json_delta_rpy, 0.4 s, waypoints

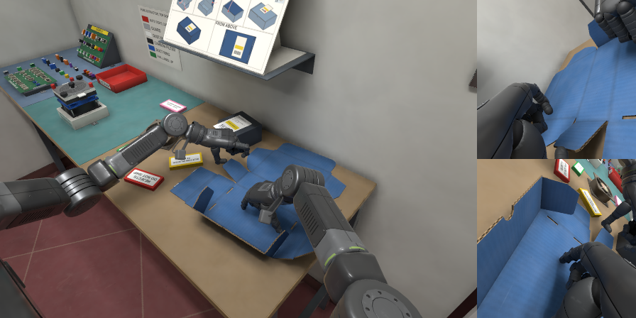R 543 -29 12, 7 0 -100, 6 100 1, 73, tips 15 -14 123, 15 106 124, 6 44 74, -10 40 66, -22 39 60. L 660 147 45, 33 -21 -92, -53 76 -37, 30, tips 15 -15 107, 16 -78 108, 6 -43 75, -10 -41 66, -22 -39 59. Base. Camera 121 -313 643, 59 49 -64, 62 -79 -3

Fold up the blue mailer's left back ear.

{"right": {"position": {"x": -2.4, "y": -2.5, "z": -19.9}, "rotation": {"roll": -0.5, "pitch": 0.7, "yaw": 0.4}, "grip": 0.60, "thumb": {"thumb_x": 0.5, "thumb_y": 24.3, "thumb_z": 4.9}, "index": {"index_x": 1.0, "index_y": -14.3, "index_z": 3.5}, "middle": {"middle_x": 0.0, "middle_y": 0.0, "middle_z": 0.1}, "ring": {"ring_x": 0.0, "ring_y": -0.1, "ring_z": -0.1}, "little": {"little_x": 0.2, "little_y": 0.0, "little_z": 0.1}}, "left": {"position": {"x": 1.5, "y": -66.0, "z": 21.5}, "rotation": {"roll": 1.0, "pitch": 1.2, "yaw": -0.1}, "grip": 0.29, "thumb": {"thumb_x": 3.9, "thumb_y": -2.6, "thumb_z": -0.9}, "index": {"index_x": 0.6, "index_y": -0.1, "index_z": 0.2}, "middle": {"middle_x": 0.0, "middle_y": 0.0, "middle_z": 0.1}, "ring": {"ring_x": -0.1, "ring_y": -0.1, "ring_z": -0.4}, "little": {"little_x": 0.4, "little_y": -0.1, "little_z": -0.3}}, "base": {"forward": 0.0, "left": -0.1, "turn_left": -0.1}}
